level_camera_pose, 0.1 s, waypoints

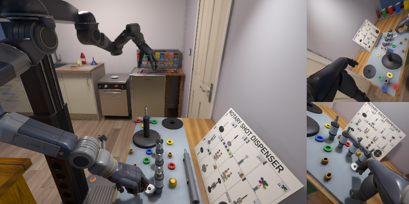R -78 510 370, 2 100 4, 99 -2 13, 52, tips 16 13 124, 24 80 125, 6 80 125, -10 41 66, -22 39 60. L -40 191 936, 0 100 0, -80 0 59, 96, tips 15 12 123, 24 -105 124, 6 -106 125, -10 -40 66, -22 -39 59. Base. Camera 565, 0 42 91, 100 0 0
R480628343502600504599498513052t500500500i500500500m500500500r500500500l500500500 L490548484500600500420500559096t500500500i500500500m500500500r500500500l500500500 B500500500

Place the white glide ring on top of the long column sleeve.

R483627343504600505598497482052t500499500r500500499 Li499500500r500500501
